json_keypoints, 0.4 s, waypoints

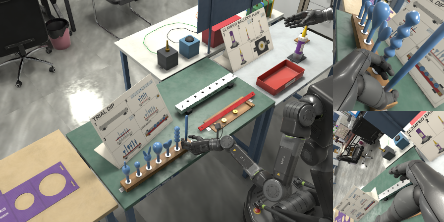R 429 -109 497, 5 98 -19, 92 -12 -38, 96, tips 15 -12 123, 21 106 124, 4 106 125, -13 107 122, -28 104 102. L 357 541 69, 91 10 -41, 11 -99 0, 27, tips 15 -26 124, 23 -68 125, 6 -68 125, -10 -40 66, -22 -39 60. Base. Camera -556 1127 1376, 62 -32 -71, -48 -87 -3
{"right": {"points": [422.4, -227.1, 519.4, 375.6, -102.3, 518.5, 482.1, -116.6, 474.9], "thumb": [14.9, -12.0, 123.1], "index": [21.1, 105.6, 124.2], "middle": [3.9, 106.3, 125.3], "ring": [-12.6, 106.7, 121.6], "little": [-28.2, 104.4, 102.2]}, "left": {"points": [248.2, 528.5, 117.6, 359.8, 517.4, 68.8, 354.5, 564.4, 68.9], "thumb": [14.9, -25.7, 124.1], "index": [23.4, -68.0, 125.4], "middle": [6.1, -68.1, 125.0], "ring": [-9.9, -40.1, 66.1], "little": [-21.7, -39.2, 59.7]}, "base": [0.0, 0.0, 0.000]}

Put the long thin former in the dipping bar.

{"right": {"points": [422.2, -227.0, 519.0, 375.8, -102.1, 518.5, 482.2, -116.6, 474.8]}, "left": {"points": [249.3, 528.9, 117.3, 360.5, 520.4, 68.5, 356.0, 561.5, 68.7], "thumb": [14.9, -29.7, 124.2], "index": [23.4, -64.0, 125.5], "middle": [6.0, -65.1, 125.0], "ring": [-10.5, -40.1, 67.2], "little": [-21.3, -38.7, 59.0]}, "base": [0.3, -0.8, 0.000]}
